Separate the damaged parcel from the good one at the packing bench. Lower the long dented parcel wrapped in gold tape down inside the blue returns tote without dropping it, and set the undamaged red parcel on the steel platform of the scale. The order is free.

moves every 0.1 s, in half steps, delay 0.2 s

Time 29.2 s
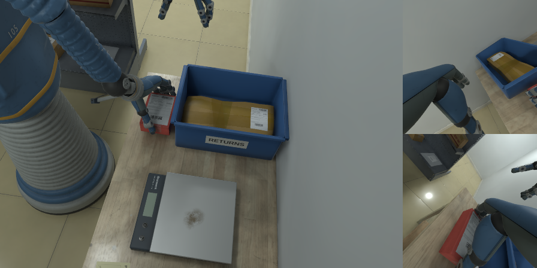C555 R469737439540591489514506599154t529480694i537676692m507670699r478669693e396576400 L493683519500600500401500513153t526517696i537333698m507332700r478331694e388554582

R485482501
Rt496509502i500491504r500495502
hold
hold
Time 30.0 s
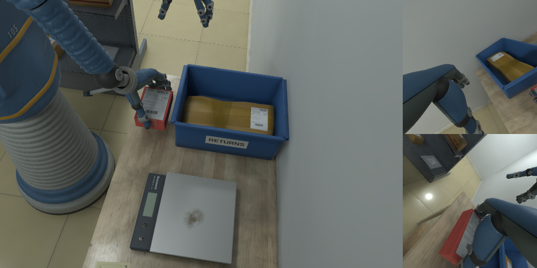C555 R466730440539591489514506599154t527478694i537676693m507669699r478668694e391569400 L493683519500600500401500513153t526517696i537333698m507332700r478331694e388554582

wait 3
R491494482
R489490461t496511502
R486486426
R483482399
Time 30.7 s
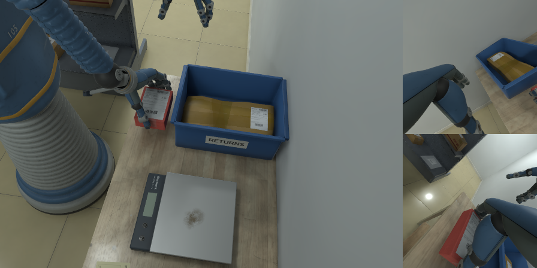C555 R466730439539591489514506599154t527478694i537676693m507669699r478668694e391569400 L493683519500600500401500513153t526517696i537333698m507332700r478331694e388554582

R482482374
R480480366e484496427
R479478359
R477478359
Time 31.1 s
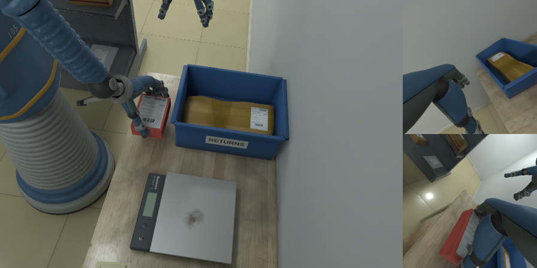C555 R464728426540591490514505599154t527478694i537676693m507669699r478668694e388567391 L493682519500600500401500513153t526517696i537333698m507332700r478331694e388554582

R479478357
R483478358
R495478358
R505480358e502518468
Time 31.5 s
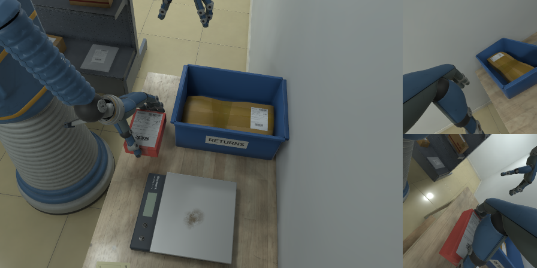C555 R461725403540591491513504599154t527478694i537676693m507669699r478668694e383565379 L493682518500600500401500513153t526517696i537333698m507332700r478331694e388554582

R519482361
R533484364
R552484370
R567486377
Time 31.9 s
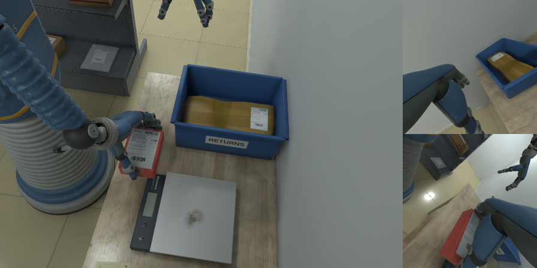C555 R461722380540591491513504599154t527478694i537676693m507669699r478668694e381566371 L493682518500600500401500513153t526517696i537333698m507332700r478331694e388554582

R583488390
R597490401e550584483
R609492413494502497500i500490503r501495501e554594484
R615494421e554606482
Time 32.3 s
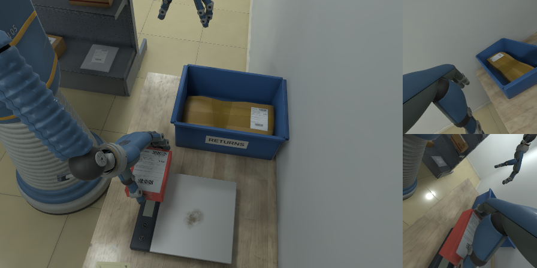C555 R471721359539592492513503599154t527478694i537676693m507669699r478668694e386574367 L493682518500600500401500513153t526517696i537333698m507332700r478331694e388554582

R616496427e555618480
R616500431495502495500
R606510439
R594522447
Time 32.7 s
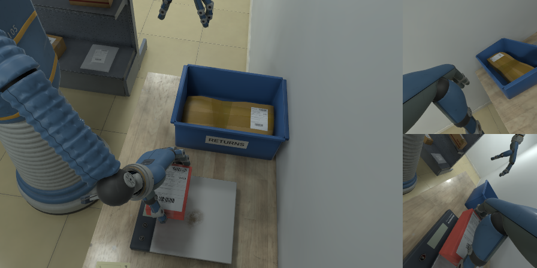C555 R489720345538592491513504599154t527478694i537674693m507669699r478668694e394589364 L493682518500600500401500513153t526517696i537333698m507332700r478331694e388554582

R573534459
R548544475t498510501m500491501r500494501
R527546489
R510540500
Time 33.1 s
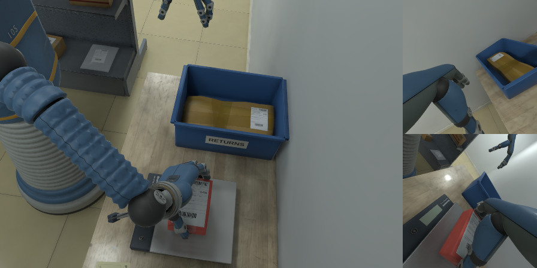C555 R505724335537592491513505599154t527479694i537674693m507669699r478668694e400611360 L493682518500600500401500513153t526517696i537333698m507332700r478331694e388553582

R503528505497500493500
hold
hold
hold
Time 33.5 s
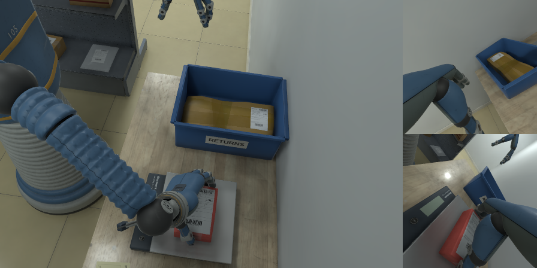C555 R509732333539592490513506599154t528480694i537674693m507669699r478667694e402621358 L493682518500600500401500513153t526517696i537333698m507332700r478331694e388553583

hold
hold
R496500501t497507502i501493503m500493502r500496501
Rt499503501i500497501m500497501r500499500
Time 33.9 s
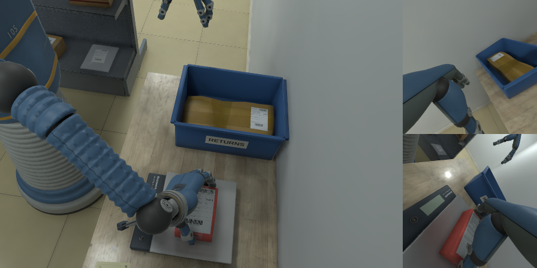C555 R510732333540591489513506599154t527480693i537674693m507669699r478668694e402621359 L493682518500600500401500513153t526517696i537333698m507332700r478331694e388554582

Rt500500499i500501500m500501500r500501500
Rt501499499i500502499m500502499r500502499
Rt501497498i500503498m500503498r500503499
Rt500497498i500503497m500504497r500504498
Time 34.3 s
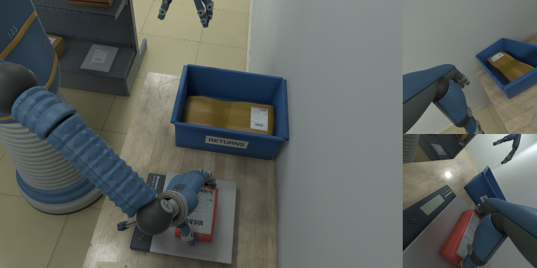C555 R510732333540591489513506599154t527478693i536677692m507670699r478669693e402621359 L493682518500600500401500513153t526517696i537333698m507332700r478331694e388554582

Rt500490494i500507493m500516488r500514490
R495496503t499487493i501514489r501512491
Rt500490494i501510493m500512491
Rt497495497i500503499m500504497r500508495
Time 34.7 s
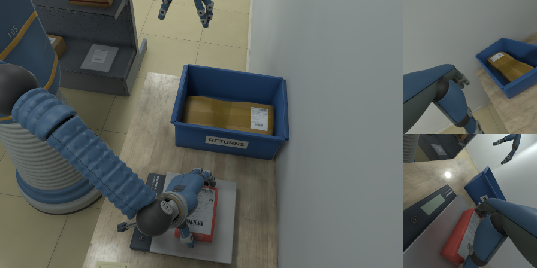C555 R510733333540591489513506599154t527470689i536682687m507680691r478678687e402622358 L493682518500600500401500513153t526517696i537333698m507332700r478331694e388554582

Rt500499499i500497503
Rt500499499
hold
hold
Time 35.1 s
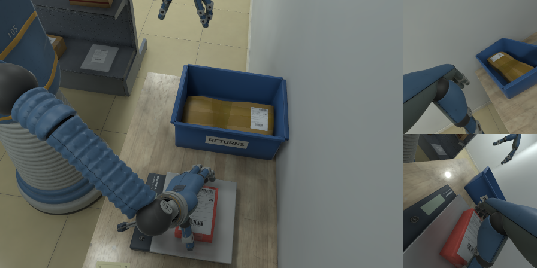C555 R510733333540591489513506599154t526463684i537688684m507688686r478688681e402622358 L493682518500600500401500513153t526517696i537333698m507332700r478331694e388554582

R495492503
R493480505
R491460504
R485430505
R478400506e491444504
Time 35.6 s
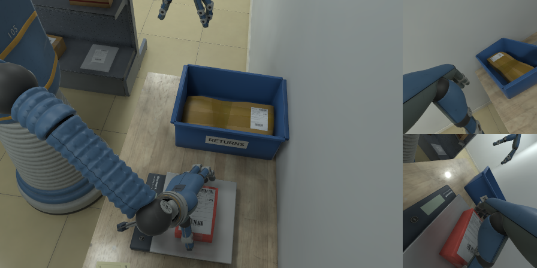C555 R509732333540591489513506599154t526463684i537687685m507688686r478689680e402621358 L493682518500600500401500513153t526517696i537333698m507332700r478331694e388554583

R466380508e482418507
R453372509e473404511
R433378511
R416390514
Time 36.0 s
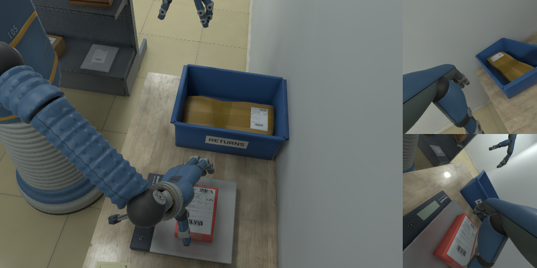C555 R506717333541590489513506599154t526463684i537687685m507688686r478689680e399607360 L493682518500600500401500513153t526517696i537333698m507332700r478331694e388554583

R401406515
R399420515
R412436513
R431454511e472458507
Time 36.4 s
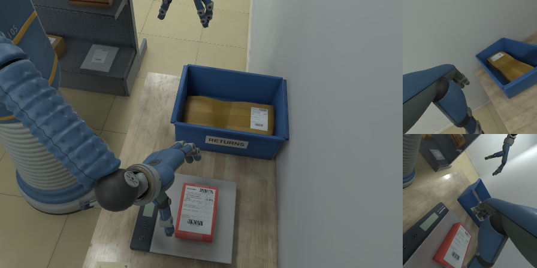C555 R493700335542590488514506599154t526462684i537687685m507688686r478689680e391584363 L493682518500600500401500513153t526517696i537333698m507332700r478331694e388554583

R458472508
hold
hold
hold
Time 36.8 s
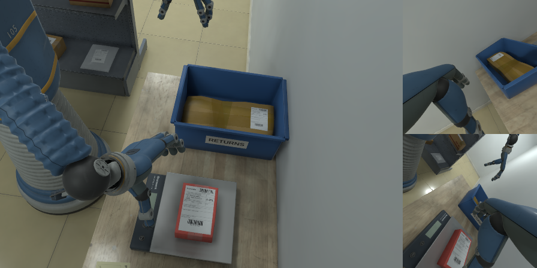C555 R482693337542590489514506599154t526462684i537687685m507688686r478689680e383571365 L493682518500600500401500513153t526517696i537333698m507332700r478331694e388554583

hold
hold
hold
hold
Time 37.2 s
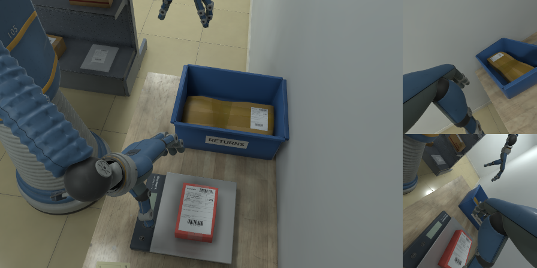C555 R482693337540591489513506599154t526462684i537687685m507688686r478689680e383571365 L493683518500600500401500513153t526517696i537333698m507332700r478331694e388554582

R499494504
R499494506
hold
hold
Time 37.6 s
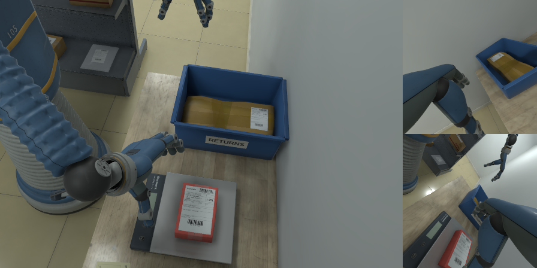C555 R482693337540591489513506599154t526462684i537687685m507688686r478689680e383571365 L493682518500600500401500513153t526517696i537333698m507332700r478331694e388554582

hold
hold
hold
hold
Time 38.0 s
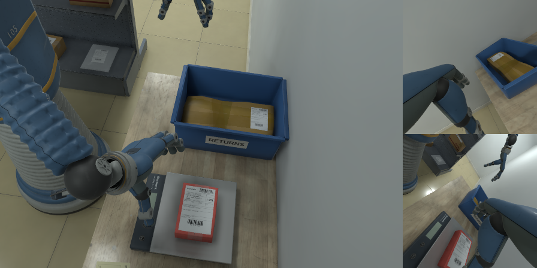C555 R482692337540591489513506599154t526462684i537687685m507688686r478689680e383571365 L493682518500600500401500513153t526517696i537333698m507332700r478331694e388554582

hold
hold
hold
hold
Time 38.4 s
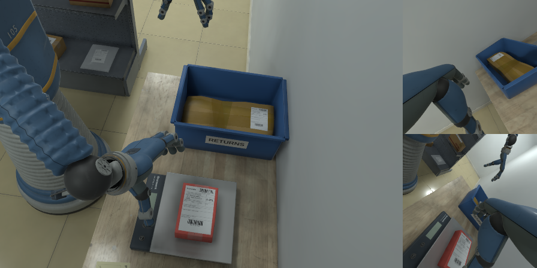C555 R482693337540591489513506599154t526462684i537687685m507688686r478689680e383571365 L493682518500600500401500513153t526517696i537333698m507332700r478331694e388554582

hold
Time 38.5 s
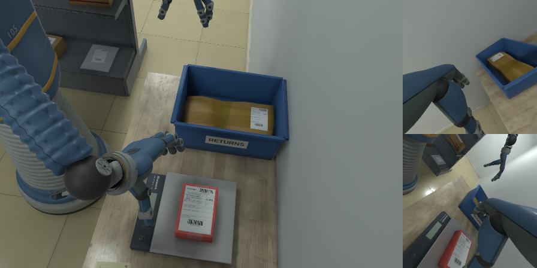C555 R482693337540591489513506599154t526462684i537687685m507688686r478689680e383571365 L493682518500600500401500513153t526517696i537333698m507332700r478331694e388554582

hold
hold
hold
hold
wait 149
done
